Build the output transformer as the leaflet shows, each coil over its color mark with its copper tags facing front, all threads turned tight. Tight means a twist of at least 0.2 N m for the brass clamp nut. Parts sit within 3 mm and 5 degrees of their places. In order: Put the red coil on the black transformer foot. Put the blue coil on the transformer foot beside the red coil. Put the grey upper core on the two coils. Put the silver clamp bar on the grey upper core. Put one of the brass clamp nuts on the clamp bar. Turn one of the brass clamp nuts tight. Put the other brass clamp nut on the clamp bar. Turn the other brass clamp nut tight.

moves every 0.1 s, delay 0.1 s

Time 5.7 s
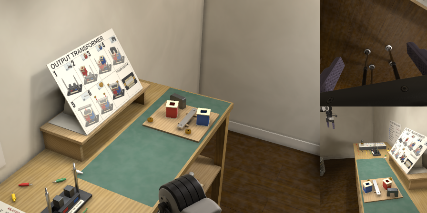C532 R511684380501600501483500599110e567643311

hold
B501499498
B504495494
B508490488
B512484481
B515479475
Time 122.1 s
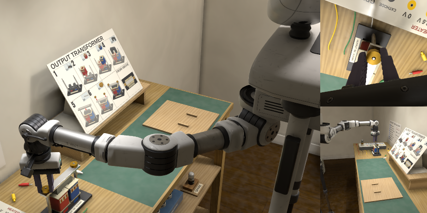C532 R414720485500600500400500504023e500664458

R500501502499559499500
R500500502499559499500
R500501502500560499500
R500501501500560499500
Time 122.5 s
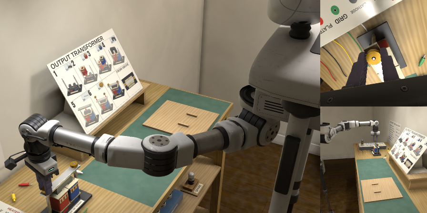C532 R413720485500600500435500576023e500664458

R500501501500560499500
R501501501500556499510
R501501501500536500508
R501500501500515500500
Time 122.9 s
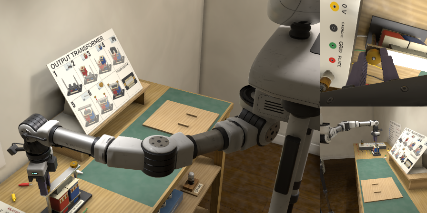C532 R413720486500600500509500600023e500665458

hold
hold
hold
R500501500500495500500
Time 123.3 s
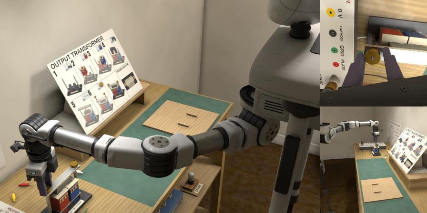C532 R414720486500600501515500599031e500665458

R500500500500475500500
R500500500500453500500
R500500500500441500500
R500500500500438500500
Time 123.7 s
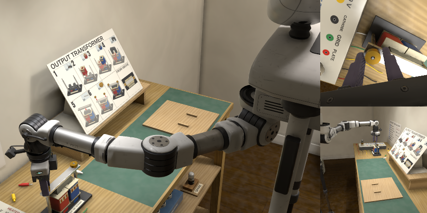C532 R414720486500600500472500596031e500665458

R499500500500438500500
R500500500500438501500
R500500500500437501500
R500499499500437500500
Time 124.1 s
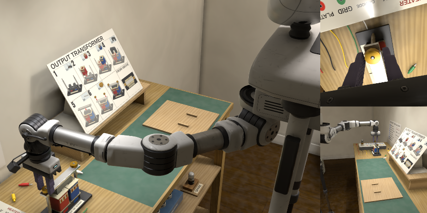C532 R414721486500600500408500540031e500664459

R500500500501438500500
R500500500500438501500
R500500500500438501500
R500500500500438500500
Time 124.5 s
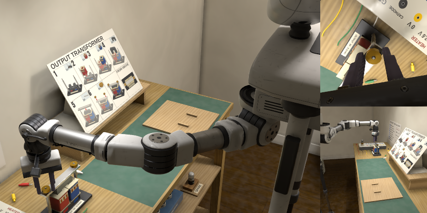C532 R414720486500600500411500455031e500663459

R500501500501438500500
R500500500500438501500e500501499
R500499499500437501500
R500500500500437500500
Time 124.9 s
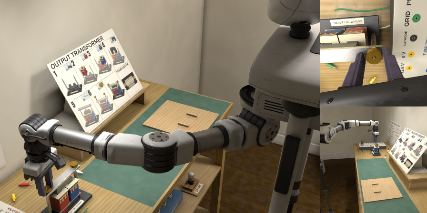C532 R414720486500600500477500403031e500662459

R500500500500438500500
R500500501500438500500
R500500500500438501500
R500500500500438501500
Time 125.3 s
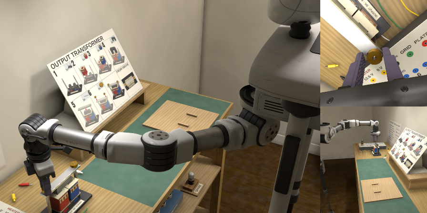C532 R414720486500600500561500421031e500661459

R500500500500438501500
R500500500500442500483
R500500500500462500500
R500500500500484500500
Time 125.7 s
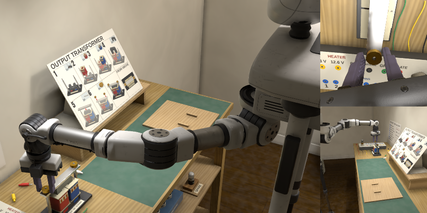C532 R414720486500600500600500491031e500660459

hold
hold
hold
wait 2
R500500500500523500500
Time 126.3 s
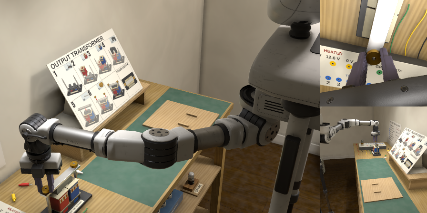C532 R414720486500600500600500497023e500660459

R500500500500545500500
R500500500500556500500
R499500500500557499500
R499500500500557499500
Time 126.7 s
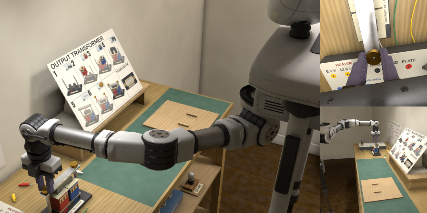C532 R414720486500600500587500450023e500660459

R499500500500557500500
R499500500500557500500
R499500500500558500500
R499500500500558500500
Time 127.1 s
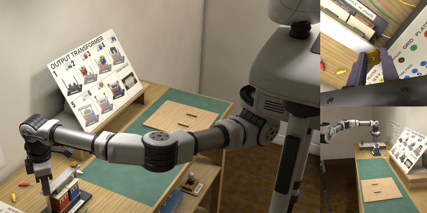C532 R414720486500600500524500403023e500662458

R498500501500557500500
R499500501500557500500
R499500501499557500500
R499500501499558500500
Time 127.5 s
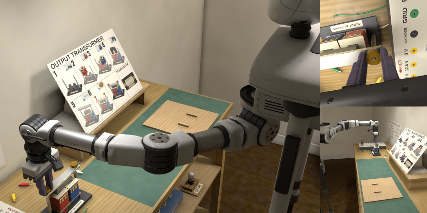C532 R414721485500600500446500416023e500663458

R499500502500558500500
R499500502500557500500
R499500502500557500500
R499500502500558499500
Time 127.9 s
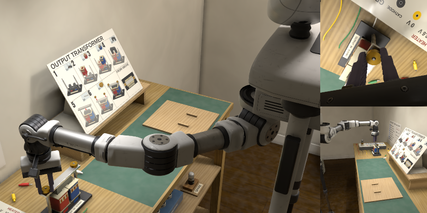C532 R414721485500600500402500480023e500664458

R500500502500555499500
R500500502500543500500
R500500502500529500500
R500500502500522500500
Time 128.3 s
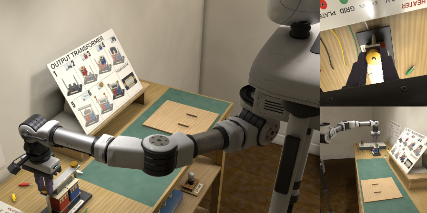C532 R414721485500600500414500551023e500664458

R500500502500520500500
R500500502500520500500
R501500502500520500500
R501500502500521500500
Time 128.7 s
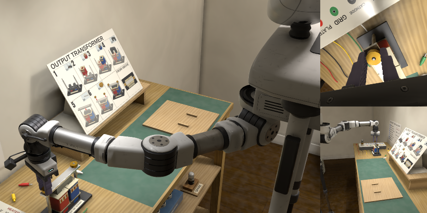C532 R413721485500600500432500573023e500665458

R501500501500520499500
R500500501500513499500
R500500501500506500500
hold
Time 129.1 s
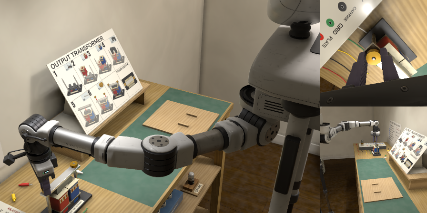C532 R414721486500600500451500587024e500665458

hold
R500500501500506500500
R500500501500511500500
R500500501500514500500
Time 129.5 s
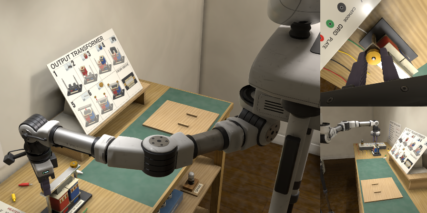C532 R414721486500600500454500589024e500665458

R500500501500513500500
R500500501500509500500
hold
hold
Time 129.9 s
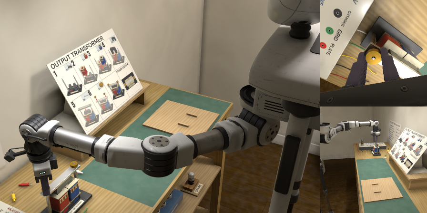C532 R414721486500600500467500595025e500665458

R500500501500501500513
hold
hold
hold
hold
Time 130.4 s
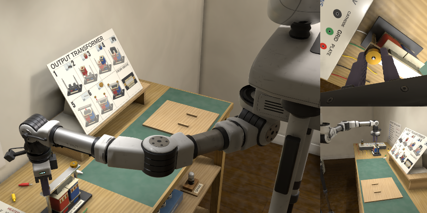C532 R414721486500600500468500595031e500665458

hold
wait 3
R500490500
R500479499500500500515
R503467498
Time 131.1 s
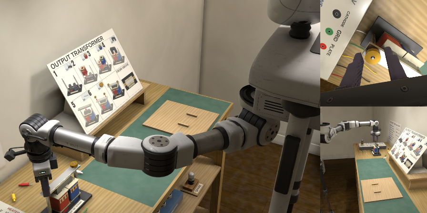C532 R414720486500600500469500595038e500664458

R507461496500500500522
R513460493
R516465492
R515474492
